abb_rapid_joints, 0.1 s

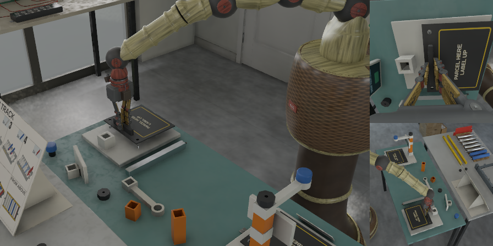R joints 13 76 12 36 1 55 -129, 822 -183 81, 0 1 -100, -90 -43 0, 13. Torso joints 356. Base. Camera 1010 1295 1050, -24 -80 -55, -96 28 1
MoveAbsJ [13.3,76.4,11.9,36.2,0.9,55.5,-129.4], vmax, fine, tool0;
g_MoveTo 13.4;
Set_torso [356.1];
Set_base [0.0,0.0,0.0];

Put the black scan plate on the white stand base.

MoveAbsJ [13.3,78.2,11.2,34.7,0.4,55.6,-129.9], vmax, fine, tool0;
g_MoveTo 0.3;
